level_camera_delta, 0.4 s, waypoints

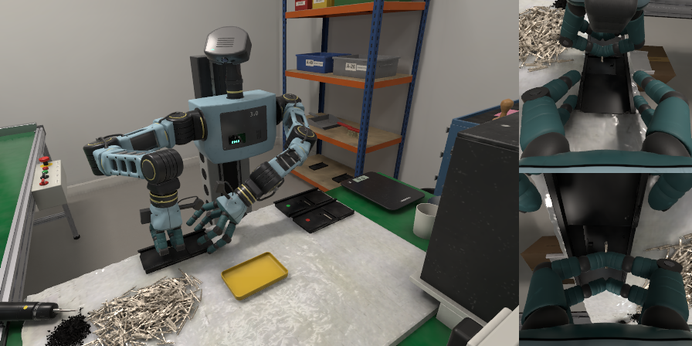R -241 474 574, -10 99 -6, 50 0 -86, 0, tips 19 -3 108, 19 5 108, -19 6 109, -19 -5 109. L -166 463 623, -77 50 -40, -49 -6 87, 64, tips 19 42 131, 19 -38 131, -19 -46 131, -19 47 131. Camera 493, -2 43 90, 100 4 0

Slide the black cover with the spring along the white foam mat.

R503519505500500500500t500502499i500497498m500496497r500504497 L500500500500500500509t500503500i500494500m500502500r500496500
